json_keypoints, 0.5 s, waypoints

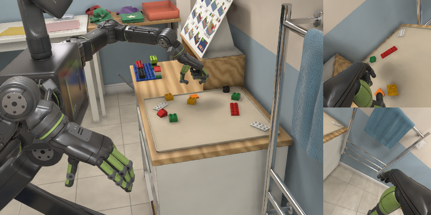R 240 -440 242, 0 0 -100, 100 0 0, 96, tips 15 -12 123, 21 106 124, 4 106 125, -13 107 122, -28 104 102. L 491 341 80, -2 -7 -100, -100 6 2, 26, tips 16 -18 107, 16 -75 108, 6 -43 75, -9 -40 66, -21 -39 59. Base. Camera 391 -976 679, -3 88 -47, 100 0 -6
{"right": {"points": [240.5, -439.9, 362.4, 182.5, -440.1, 242.4, 298.5, -440.1, 242.4], "thumb": [15.0, -12.0, 123.1], "index": [21.1, 105.7, 124.2], "middle": [3.9, 106.3, 125.3], "ring": [-12.5, 106.7, 121.6], "little": [-28.1, 104.4, 102.2]}, "left": {"points": [493.8, 349.4, 200.1, 468.1, 342.6, 80.8, 514.4, 339.8, 80.1], "thumb": [16.0, -18.0, 106.7], "index": [16.4, -75.4, 108.1], "middle": [6.4, -43.4, 74.5], "ring": [-9.5, -40.2, 66.3], "little": [-21.1, -39.1, 59.4]}, "base": [0.0, 0.0, 0.000]}

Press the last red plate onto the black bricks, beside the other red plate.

{"right": {"points": [241.4, -440.4, 362.1, 183.3, -440.6, 242.2, 299.3, -440.6, 242.1]}, "left": {"points": [630.7, 261.1, 186.3, 605.4, 254.5, 66.8, 651.6, 249.2, 66.4], "thumb": [16.2, -18.4, 106.8], "index": [16.4, -75.5, 108.1], "middle": [6.4, -43.4, 74.6], "ring": [-9.6, -41.0, 65.8], "little": [-20.8, -39.1, 59.4]}}
